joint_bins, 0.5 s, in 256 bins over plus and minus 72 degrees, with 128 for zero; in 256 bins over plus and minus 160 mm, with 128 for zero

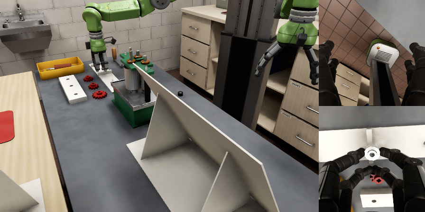R joints 31 19 39 29 147 104 49, 531 -463 894, 0 0 -100, 38 93 0, 20, tips 18 -17 147, 18 19 146, -18 6 146, -18 -5 144. L joints 20 -19 79 57 110 159 -162, 456 335 1060, 0 0 -100, 32 -95 0, 126, tips 18 74 147, 18 -74 147, -18 -74 147, -18 74 147. Torso joints 832. Base. Camera 1182 473 1345, -65 -56 -52, -65 76 -1

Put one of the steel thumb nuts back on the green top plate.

112 135 125 132 123 138 175 12 128 128 128 128 128 128 128 127 127 128 128 129 128 128 128 128 128 128 128 255 128 128 128 128 128 128 128 128 128 128 128 128 128 128 128 128
